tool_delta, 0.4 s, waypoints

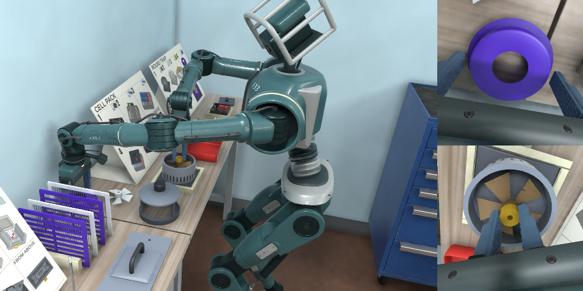R -86 717 1260, 0 100 0, -96 0 -26, 22. L -384 772 1083, 1 100 0, -21 0 -98, 110. Base. Camera 807, 3 47 88, 100 -7 0

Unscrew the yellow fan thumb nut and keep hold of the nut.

R501500500500500411478 L501500469500500500500 B500500500
